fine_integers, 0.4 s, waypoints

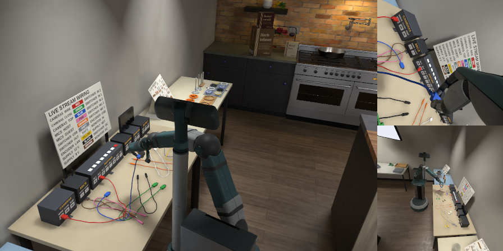R 261 627 1127, 46 21 -87, -23 97 11, 7, tips 14 30 124, 16 59 125, 6 45 63. Base. Camera -776 -258 2043, 77 43 -48, 51 -86 3
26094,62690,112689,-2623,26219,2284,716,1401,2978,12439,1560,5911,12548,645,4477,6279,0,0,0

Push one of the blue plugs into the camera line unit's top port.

25580,60742,124526,-2074,25281,4370,0,1741,5841,11345,2059,3230,11349,638,4422,6334,1,-1,1
